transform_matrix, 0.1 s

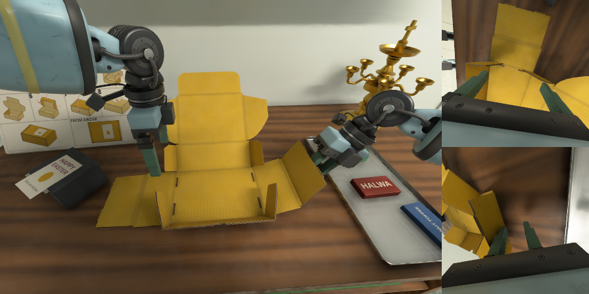R 507 -283 54, 3 50 -87, -4 -87 -50, 34. L 551 78 133, -9 1 -100, 99 -5 -9, 110. Base. Head -8 41. Camera 219 -12 428, 74 -11 -66, -14 -99 0
right matrix: 0.999 -0.044 0.026 0.507 -0.051 -0.867 0.495 -0.283 0.001 -0.496 -0.868 0.054; gripper: 0.034
left matrix: 0.054 0.994 -0.094 0.551 0.999 -0.054 0.006 0.078 0.001 -0.094 -0.996 0.133; gripper: 0.110
base: 0.000 0.000 0.000
head: -0.145 0.722

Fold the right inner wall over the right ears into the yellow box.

right matrix: 0.999 -0.044 0.025 0.506 -0.051 -0.867 0.495 -0.283 0.000 -0.496 -0.868 0.054
left matrix: 0.059 0.993 -0.103 0.553 0.998 -0.058 0.014 0.079 0.008 -0.104 -0.995 0.132
